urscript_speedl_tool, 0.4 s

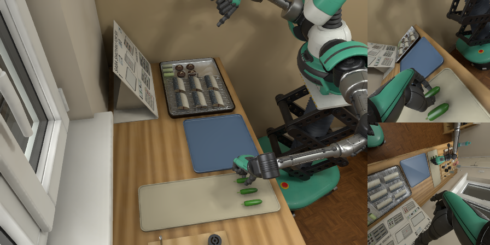R 119 471 1073, -70 69 21, 17 44 -88, 72, tips 15 -12 123, 15 105 124, 6 43 74, -10 40 66, -21 40 59. L 215 867 611, -10 99 -5, 16 -3 -99, 6, tips 15 -32 124, 16 -60 126, 6 -44 72, -10 -40 64, -21 -39 57. Base. Camera 890, 0 70 72, 100 0 0

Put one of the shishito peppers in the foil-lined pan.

speedl(in_tool([0.000, 0.000, 0.000, 0.00, 0.00, 0.00]), a=5) # right
rq_move(65) # right
set_thumb([0.000, 0.000, 0.000]) # right
set_index([0.000, 0.000, 0.000]) # right
set_middle([0.000, 0.000, 0.000]) # right
set_ring([0.000, 0.000, 0.000]) # right
set_little([0.000, 0.000, 0.000]) # right
speedl(in_tool([-0.031, -0.086, -0.144, 0.00, 0.00, 0.00]), a=5) # left
rq_move(255) # left
set_thumb([0.000, -0.003, -0.001]) # left
set_index([0.000, 0.003, 0.000]) # left
set_middle([0.000, -0.001, -0.011]) # left
set_ring([0.001, 0.000, -0.011]) # left
set_little([0.000, -0.001, -0.007]) # left
set_base([0.000, 0.000, 0.000])
